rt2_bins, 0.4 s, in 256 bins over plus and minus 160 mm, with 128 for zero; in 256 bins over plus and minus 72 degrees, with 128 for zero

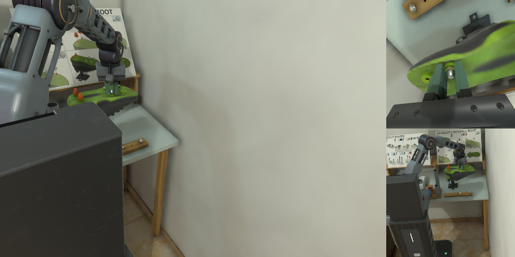R 392 -382 212, -1 0 -100, 30 95 0, 17. Base. Camera -442 12 689, 57 -60 -57, -65 -75 14

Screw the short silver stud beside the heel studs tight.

0 128 128 128 128 128 127 166 128 128 128
